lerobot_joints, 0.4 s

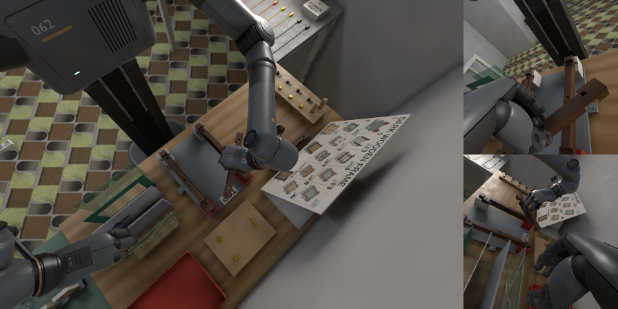R joints 3 66 0 126 93 -75 -35, 455 -257 245, 0 1 -100, 34 94 1, 31, tips 17 23 123, 26 70 125, 6 70 124, -13 40 67. L joints 38 37 -41 95 90 -102 -93, 465 112 121, 0 0 -100, 83 56 0, 12, tips 17 -30 123, 25 -59 124, 6 -59 124, -13 -42 57. Torso joints 757. Base. Camera 604 -61 805, -23 26 -94, 67 74 4
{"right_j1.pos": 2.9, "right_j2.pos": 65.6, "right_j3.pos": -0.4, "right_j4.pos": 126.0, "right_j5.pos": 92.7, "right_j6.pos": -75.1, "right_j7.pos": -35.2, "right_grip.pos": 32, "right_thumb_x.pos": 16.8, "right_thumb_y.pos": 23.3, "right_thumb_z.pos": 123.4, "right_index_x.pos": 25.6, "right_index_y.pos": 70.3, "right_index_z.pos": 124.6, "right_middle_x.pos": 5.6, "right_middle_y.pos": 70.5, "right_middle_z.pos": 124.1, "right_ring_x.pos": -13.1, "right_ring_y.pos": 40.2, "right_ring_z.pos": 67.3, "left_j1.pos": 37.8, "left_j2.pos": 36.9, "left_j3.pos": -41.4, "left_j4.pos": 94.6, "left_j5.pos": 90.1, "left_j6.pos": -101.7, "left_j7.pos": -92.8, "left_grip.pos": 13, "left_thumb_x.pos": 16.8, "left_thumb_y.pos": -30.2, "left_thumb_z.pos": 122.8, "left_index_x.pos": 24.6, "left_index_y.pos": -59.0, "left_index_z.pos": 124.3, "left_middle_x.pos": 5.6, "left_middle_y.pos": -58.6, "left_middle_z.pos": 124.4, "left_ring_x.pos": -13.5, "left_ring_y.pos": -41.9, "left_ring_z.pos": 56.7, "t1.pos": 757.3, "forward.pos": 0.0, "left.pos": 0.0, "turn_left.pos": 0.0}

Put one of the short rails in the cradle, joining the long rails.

{"right_j1.pos": 2.9, "right_j2.pos": 65.5, "right_j3.pos": -0.4, "right_j4.pos": 126.0, "right_j5.pos": 92.8, "right_j6.pos": -75.1, "right_j7.pos": -35.2, "right_grip.pos": 32, "right_thumb_x.pos": 16.9, "right_thumb_y.pos": 24.0, "right_thumb_z.pos": 123.5, "right_index_x.pos": 25.6, "right_index_y.pos": 70.9, "right_index_z.pos": 124.8, "right_middle_x.pos": 5.6, "right_middle_y.pos": 70.5, "right_middle_z.pos": 124.1, "right_ring_x.pos": -13.1, "right_ring_y.pos": 40.3, "right_ring_z.pos": 67.5, "left_j1.pos": 57.4, "left_j2.pos": 29.1, "left_j3.pos": -60.6, "left_j4.pos": 78.6, "left_j5.pos": 97.3, "left_j6.pos": -103.4, "left_j7.pos": -112.9, "left_grip.pos": 0, "left_thumb_x.pos": 19.8, "left_thumb_y.pos": -54.1, "left_thumb_z.pos": 114.3, "left_index_x.pos": 23.6, "left_index_y.pos": -46.1, "left_index_z.pos": 119.4, "left_middle_x.pos": 5.6, "left_middle_y.pos": -46.7, "left_middle_z.pos": 118.6, "left_ring_x.pos": -13.4, "left_ring_y.pos": -41.9, "left_ring_z.pos": 56.6, "t1.pos": 757.3, "forward.pos": 0.1, "left.pos": 0.0, "turn_left.pos": 0.0}
